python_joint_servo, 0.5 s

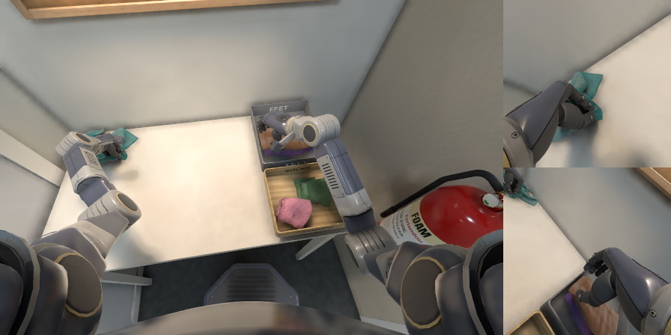R joints 25 27 -44 94 32 -62 -13, 558 -53 976, 22 16 -96, 78 56 27, 44, tips 15 17 124, 21 76 125, 4 76 125, -13 77 122, -28 79 109. L joints 33 46 15 36 11 -46 -35, 593 543 826, 4 2 -100, -95 -30 -4, 3, tips 15 -35 125, 21 -52 126, 4 -54 125, -13 -48 122, -28 -49 109. Torso joints 660. Base. Head 0 58. Camera 102 0 1507, 53 0 -85, 0 -100 0
right.servo_j([0.443, 0.479, -0.766, 1.648, 0.551, -1.076, -0.225])
right.gripper.move(0.044)
right.move_thumb(0.015, 0.017, 0.124)
right.move_index(0.021, 0.076, 0.125)
right.move_middle(0.004, 0.076, 0.125)
right.move_ring(-0.013, 0.077, 0.122)
right.move_little(-0.028, 0.079, 0.109)
left.servo_j([0.582, 0.798, 0.257, 0.629, 0.186, -0.807, -0.608])
left.gripper.move(0.003)
left.move_thumb(0.015, -0.035, 0.125)
left.move_index(0.021, -0.052, 0.126)
left.move_middle(0.004, -0.054, 0.125)
left.move_ring(-0.013, -0.048, 0.122)
left.move_little(-0.028, -0.049, 0.109)
torso.move(0.660)
base.move(0.000, 0.000, 0.000)
head.move(-0.001, 1.012)

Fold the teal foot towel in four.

right.servo_j([0.443, 0.478, -0.766, 1.648, 0.551, -1.076, -0.224])
left.servo_j([0.488, 0.681, 0.249, 0.853, 0.172, -0.884, -0.521])
left.gripper.move(0.000)
left.move_thumb(0.017, -0.057, 0.118)
left.move_index(0.020, -0.039, 0.121)
left.move_middle(0.004, -0.049, 0.123)
left.move_ring(-0.013, -0.047, 0.122)
